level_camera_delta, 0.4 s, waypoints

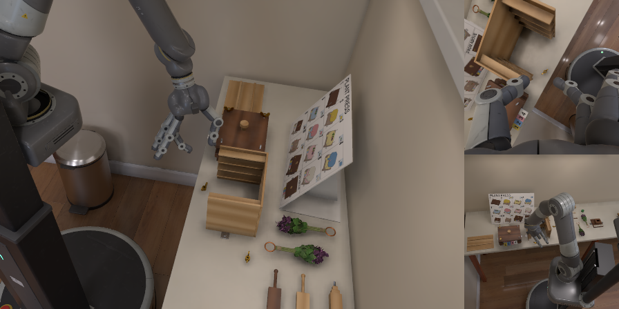R -25 809 831, 27 92 -29, -94 18 -29, 46, tips 0 -36 176, 30 122 159, 0 34 178, -30 124 157. Base. Camera 1006, 6 71 70, 100 -9 0

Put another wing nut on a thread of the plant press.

R508549497483447506500t500500500i500504497m500499500r500500500 B500500500
